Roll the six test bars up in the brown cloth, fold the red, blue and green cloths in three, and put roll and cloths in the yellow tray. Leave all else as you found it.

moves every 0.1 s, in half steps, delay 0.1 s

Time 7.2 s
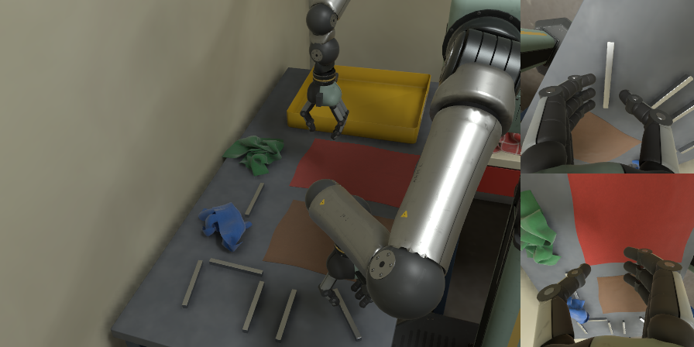C538 R529709565500600500594499465049t500466645i523532646m500533646r477533646e567596614 L529735436500600500403500474035t500527645i523475647m500475647r477475647e538641366

L500540500
L500542500
L500536500
L500528500
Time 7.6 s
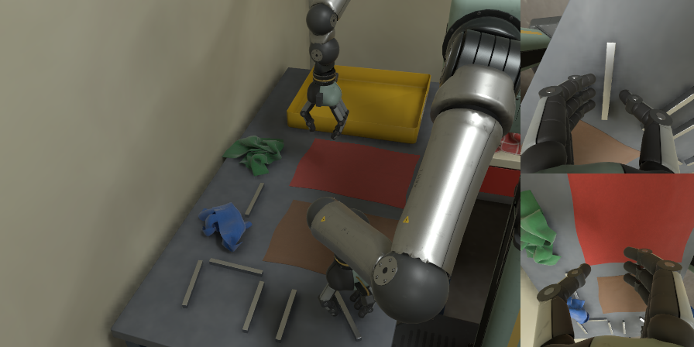C538 R529709565500600500594499465049t500466645i523532646m500533646r477533646e567596614 L529743436500600499404500474035t500527645i523475647m500475647r477475647e540644367

L502518500
hold
hold
Li500499501
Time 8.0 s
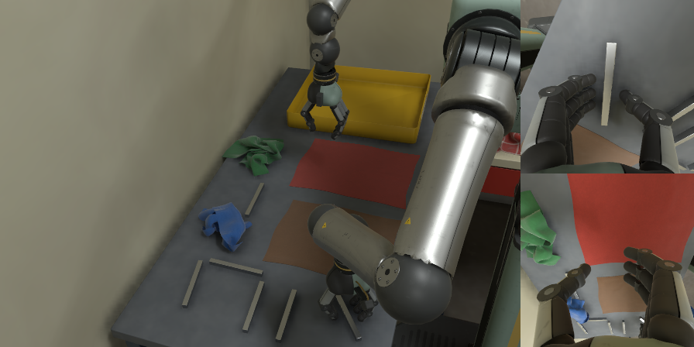C538 R529709565500600500594499465049t500466645i523532646m500533646r477533646e567596614 L529745436500600500404500474035t500528645i523475646m500475646r477475646e540645367

Li500498501m500498501r500498501
Lt500497500i500502501m500502501r500502501
Lt500493500i500506500m500506500r500506500
Lt500490500i500509500m500509500r500509500
Lt500488500i500512500m500512500r500512500
Lt500493500i500505500m500505500r500504500
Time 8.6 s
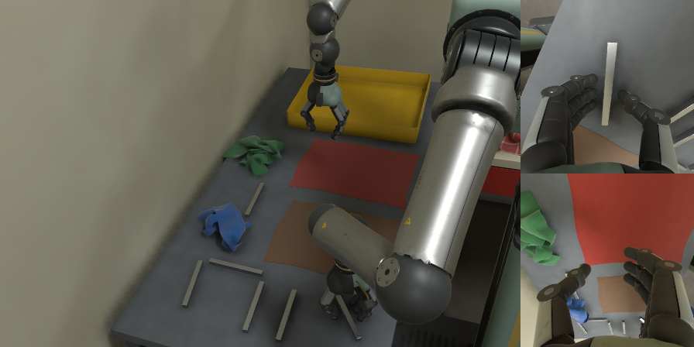C538 R529709565500600500594499465049t500466645i523532646m500533646r477533646e567596614 L529745436500600500404500474024t500522645i523481646m500481646r477481646e540645367

Lt500487495i500505498m500505498r500505498
Lt500476489i500511496m500511496r500512496
Lt500470483i500516494m500516494r500516494
Lt500476487
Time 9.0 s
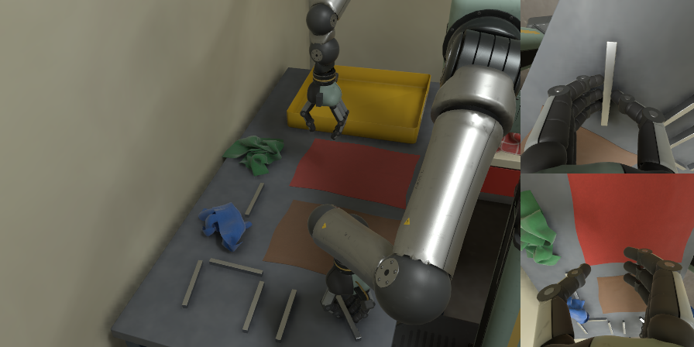C538 R529709565500600500594499465049t500466645i523532646m500533646r477533646e567596614 L529745436500600500404500474007t500511642i523487645m500487645r477487645e540645367

L500502498r500515494
Lm500514494
L500500498
Li500514494
hold
L500498498
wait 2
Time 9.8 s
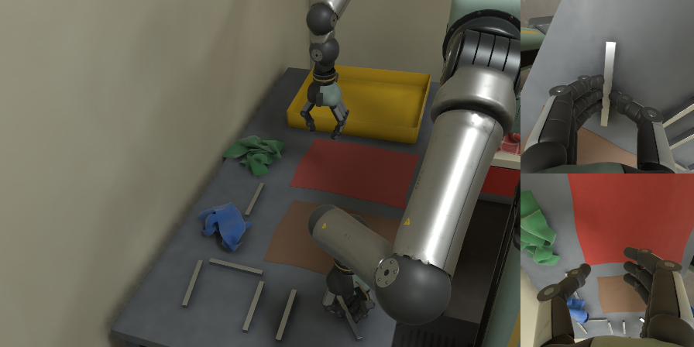C538 R529709565500600500594499465049t500466645i523532646m500533646r477533646e567596614 L529745436500600500404500473006t500511642i523488645m500488645r477488645e540645367

hold
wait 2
L502482500
L500464502
L483456503500506500500
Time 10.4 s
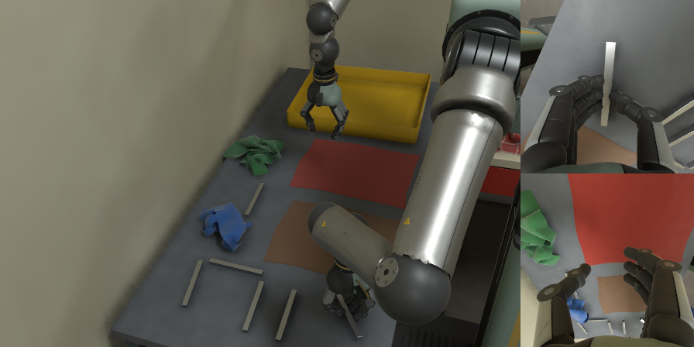C538 R529709565500600500594499465049t500466645i523532646m500533646r477533646e567596614 L528740436500600500403500474006t500511642i523488645m500488645r477488645e539643367

L467458505500514500500
L446472505500520500500
L432488507500526500500e468498519
L425498510500528500500e461498524
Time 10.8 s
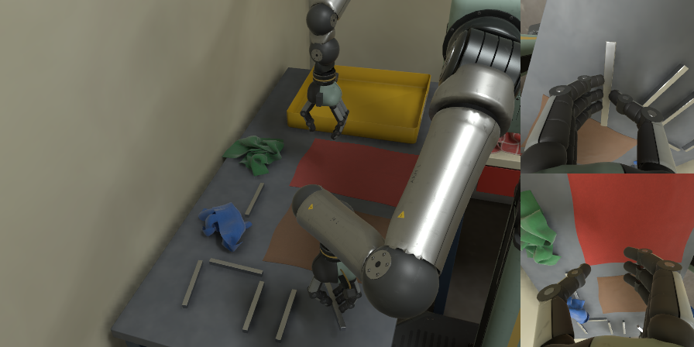C538 R529709565500600500594499465049t500466645i523532646m500533646r477533646e567596614 L516736437500600500400500490006t500511642i523488645m500488645r477488645e534642369

L425498510500528500500e463500526
L426498508500528502500e463496526
L426498508500528502500e463494528
L428498508500528500500e464498530
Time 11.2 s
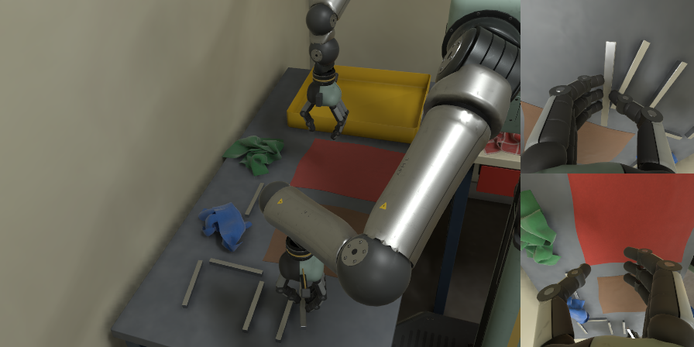C538 R529709565500600500594499465049t500466645i523532646m500533646r477533646e567596614 L501736439500600500400500509006t500511642i523488645m500488645r477488645e526641374

L430500508500528500500e464496530
L440516508500524502500e470502531
L453532504500518502500
L477538504500510500500
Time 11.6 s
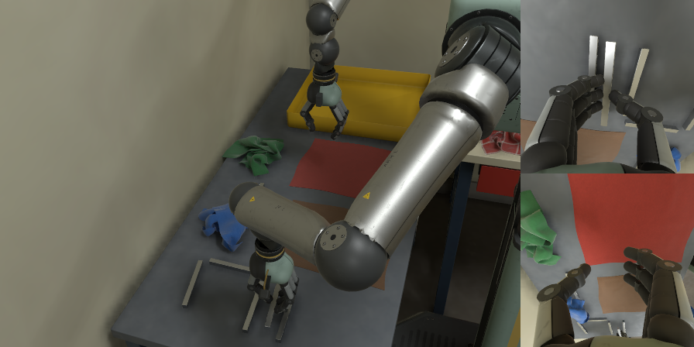C538 R529709565500600500594499465049t500466645i523532646m500533646r477533646e567596614 L487741441500600500404500527006t500511642i523488645m500488645r477488645e521641380

L496534501
L504520501
L504506499
hold
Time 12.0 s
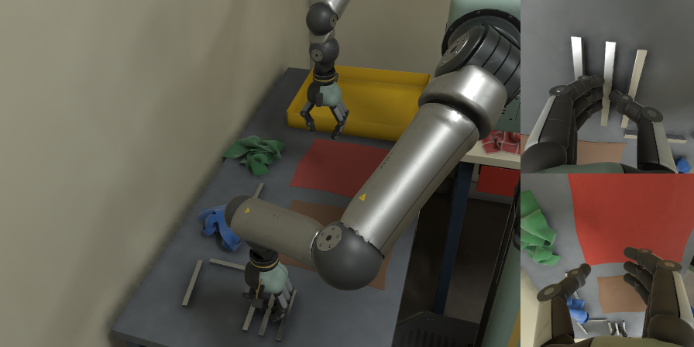C538 R529709565500600500594499465049t500466645i523532646m500533646r477533646e567596614 L487745441500600500404500528006t500511642i523488645m500488645r477488645e521643382

hold
Lt500483492i500511496m500511496r500511496
Lt500494498i500504499m500504499r500504499
L502498500t500501500i500499500m500499500r500499500
hold
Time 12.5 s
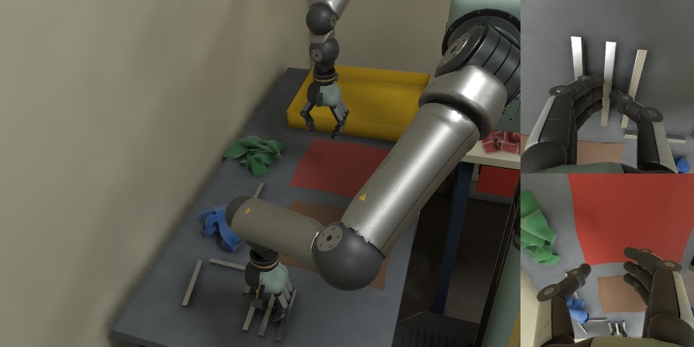C538 R529709565500600500594499465049t500466645i523532646m500533646r477533646e567596614 L487745441500600500404500528008t500513643i523487646m500487646r477487646e521643382

Li500499500m500499500
Lt500500499i500499500m500499500r500499500
Lt500501500i500498500m500498500r500498500
hold
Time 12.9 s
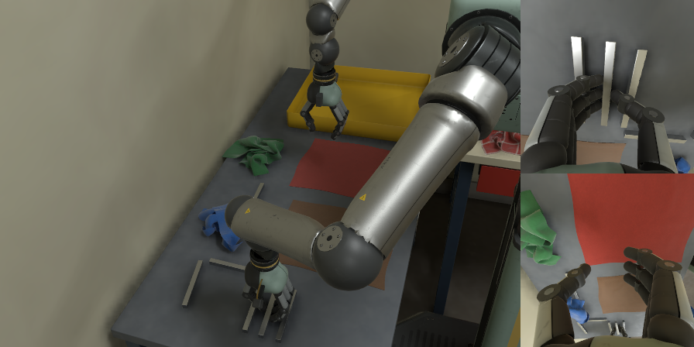C538 R529709565500600500594499465049t500466645i523532646m500533646r477533646e567596614 L487745441500600500404500528012t500514643i523485646m500485646r477485646e521643382

Lt500501500
hold
Lt500503501i500499500m500499500r500498500
Lt500505502i500498501m500498501r500498501
Lr500498501
Lt500504501i500498501m500498501r500498501
hold
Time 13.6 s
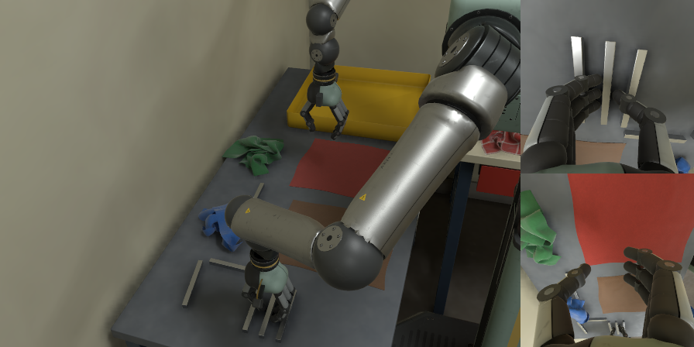C538 R529709565500600500594499465049t500466645i523532646m500533646r477533646e567596614 L487745441500600500404500528020t500519645i523482647m500482647r477482647e521643382

hold
L502484500t500504500i500497500m500496500r500497500
L502470500t500507500i500493500m500493500r500493500
L502472500t500510500i500490500m500490500r500490500
L502484498t500512500i500488500m500489500r500489500
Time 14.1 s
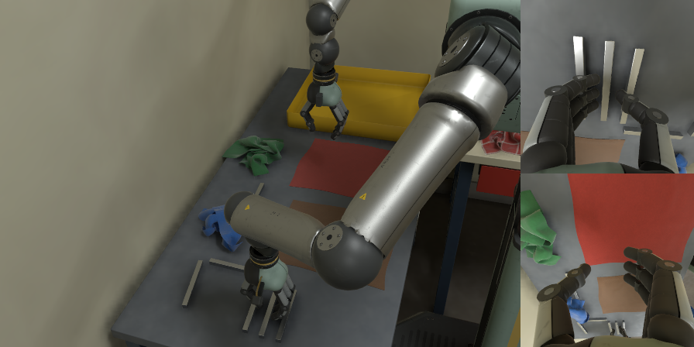C538 R529709565500600500594499465049t500466645i523532646m500533646r477533646e567596614 L487741441500600500404500528031t500525645i523476647m500476647r477476647e520642381

L502492500t500512500i500488500m500488500r500488500
Lt500513500i500488500m500488500r500488500
Lt500513500i500488500m500488500r500488500
Lt500513500i500488500m500488500r500488500
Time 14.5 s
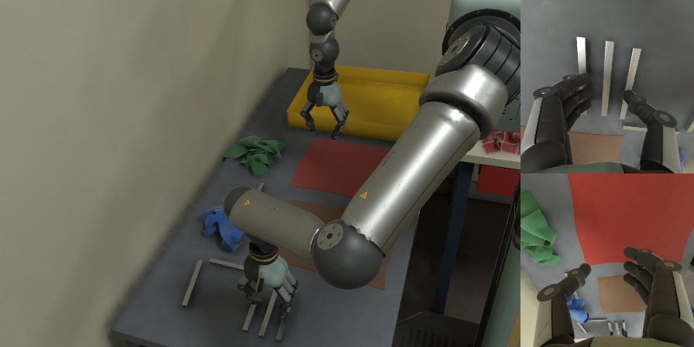C538 R529709565500600500594499465049t500466645i523532646m500533646r477533646e567596614 L487740441500600500404500528058t500538645i523462647m500462647r477462647e520641381

Lt500513500i500488500m500488500r500488500
Lt500513500i500488500m500488500r500488500
Lt500513500i500488500m500488500r500488500
Lt500513500i500488500m500488500r500488500
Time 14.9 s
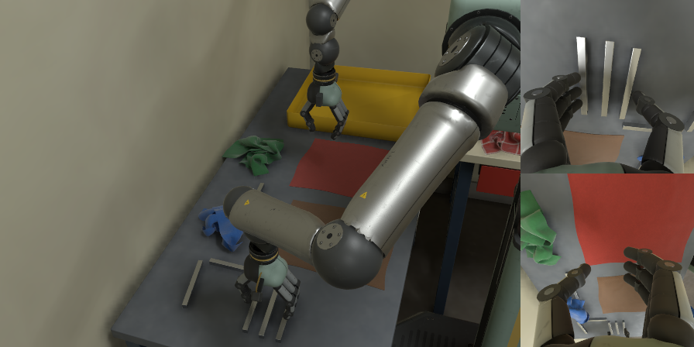C538 R529709565500600500594499465049t500466645i523532646m500533646r477533646e567596614 L487740441500600500404500528083t500551645i523450647m500450647r477450647e520641381

Lt500510500i500491500m500491500r500491500
hold
hold
hold
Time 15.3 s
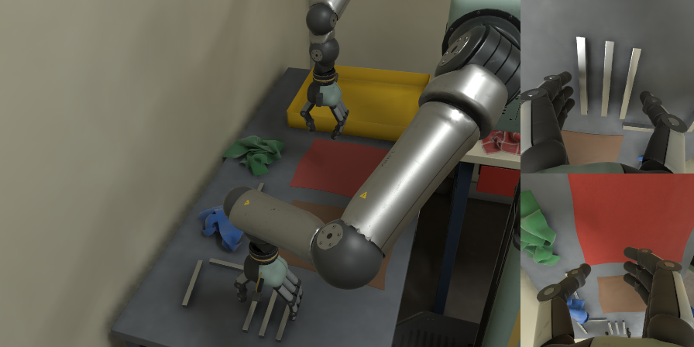C538 R529709565500600500594499465049t500466645i523532646m500533646r477533646e567596614 L487740441500600500404500528104t500561645i523440647m500440647r477440647e520641381

hold
hold
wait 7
L502510500
L504522501
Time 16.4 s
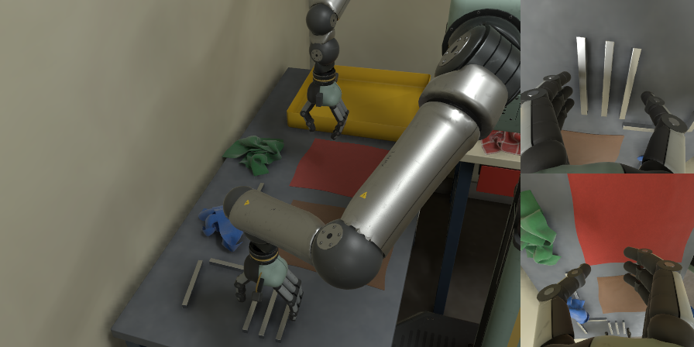C538 R529709565500600500594499465049t500466645i523532646m500533646r477533646e567596614 L487741441500600500404500528105t500562645i523440647m500440647r477440647e520642381

L504524501
L502518498
hold
L502502500
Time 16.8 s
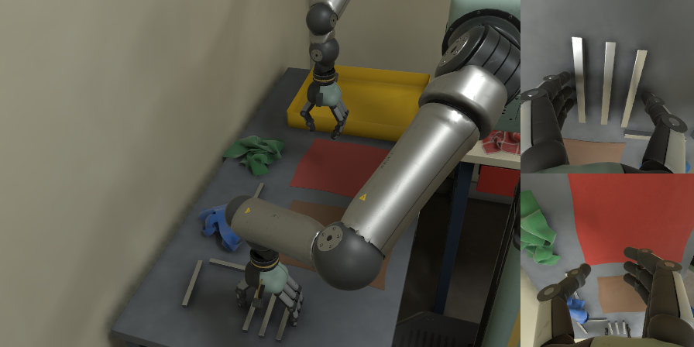C538 R529709565500600500594499465049t500466645i523532646m500533646r477533646e567596614 L487745440500600500404500528105t500562645i523440647m500440647r477440647e521643382

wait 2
Lt500495500i500502500m500502500r500502500
Lt500491500i500506500m500505500r500505500
Lt500489500i500509500m500509500r500509500
Lt500491500i500511500m500511500r500511500
Lt500493500i500511500m500511500r500511500
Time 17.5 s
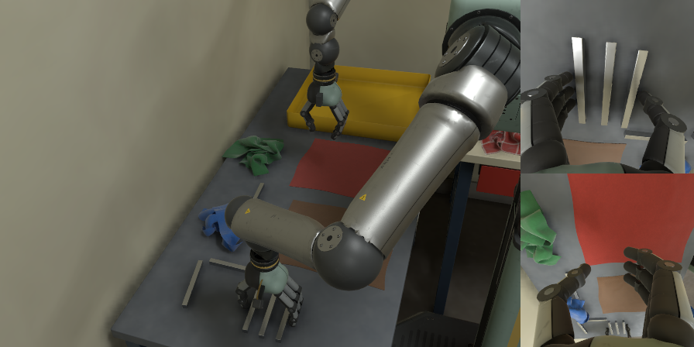C538 R529709565500600500594499465049t500466645i523532646m500533646r477533646e567596614 L487745440500600500404500528091t500554645i523445647m500445647r477445647e521644382

Li500511500m500511500r500511500
Lt500495500i500511500m500511500r500511500
Lt500494500i500512500m500511500r500511500
Lt500493500i500512500m500512500r500512500
